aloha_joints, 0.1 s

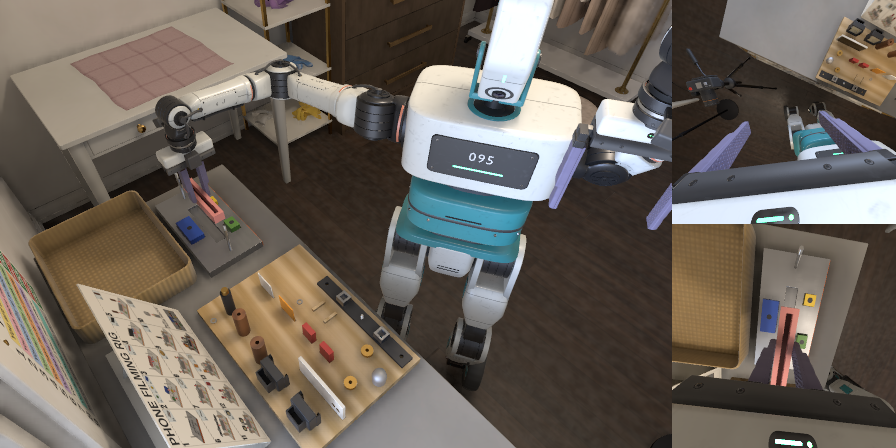R joints 105 118 -96 91 -97 98 -86, 182 -678 171, 0 0 -100, -85 52 0, 29. L joints 162 33 -117 89 147 -109 52, 325 183 537, 0 0 -100, 0 -100 0, 128. Torso joints 384. Base. Camera 915 -40 1052, -63 -22 -75, -32 95 -1
[2.820, 0.576, -2.041, 1.560, 2.566, -1.900, 0.904, 1.00, 1.841, 2.062, -1.676, 1.585, -1.693, 1.707, -1.501, 0.23, 0.384, 0.000, 0.000, 0.000]

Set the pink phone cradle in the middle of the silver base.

[2.820, 0.577, -2.041, 1.564, 2.565, -1.898, 0.905, 1.00, 1.838, 2.076, -1.736, 1.505, -1.707, 1.631, -1.587, 0.19, 0.384, 0.000, 0.000, 0.000]
